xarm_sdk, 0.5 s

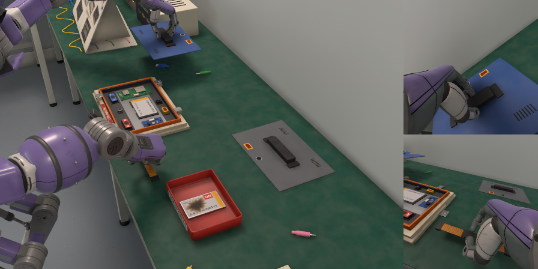R 534 -143 31, -16 39 -91, 93 37 0, 4, tips 18 32 107, 18 59 108, 6 44 66, -10 41 59. L 580 394 118, 0 0 -100, -94 -34 0, 21, tips 15 -27 124, 21 -63 126, 4 -63 125, -12 -63 121. Base. Camera 647 -1016 768, 3 80 -61, 100 -5 -2
right.set_servo_cartesian([534.2, -142.7, 31.5, 180.0, -25.1, 111.8])
right.set_gripper_position(36)
right.move_thumb(17.7, 32.1, 107.1)
right.move_index(18.4, 58.5, 108.4)
right.move_middle(6.4, 43.7, 66.0)
right.move_ring(-10.1, 41.1, 59.0)
left.set_servo_cartesian([580.1, 394.4, 117.9, 179.9, 0.1, -70.3])
left.set_gripper_position(189)
left.move_thumb(15.4, -26.6, 124.1)
left.move_index(21.4, -63.0, 125.8)
left.move_middle(4.3, -62.8, 124.9)
left.move_ring(-11.9, -63.0, 121.3)
base.move(0.0, 0.0, 0.0)

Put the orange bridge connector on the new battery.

right.set_servo_cartesian([530.0, -83.2, 55.5, 180.0, -25.1, 111.8])
right.set_gripper_position(0)
right.move_thumb(17.6, 35.0, 105.4)
right.move_index(18.5, 54.0, 106.2)
right.move_middle(6.4, 43.8, 65.9)
right.move_ring(-10.0, 41.1, 58.9)
left.set_servo_cartesian([580.0, 394.3, 118.5, 179.9, 0.1, -70.3])
left.set_gripper_position(54)
left.move_thumb(15.3, -41.0, 120.0)
left.move_index(20.6, -56.7, 124.1)
left.move_middle(4.4, -56.7, 122.6)
left.move_ring(-11.7, -61.7, 121.0)
base.move(-0.2, -0.1, 0.0)
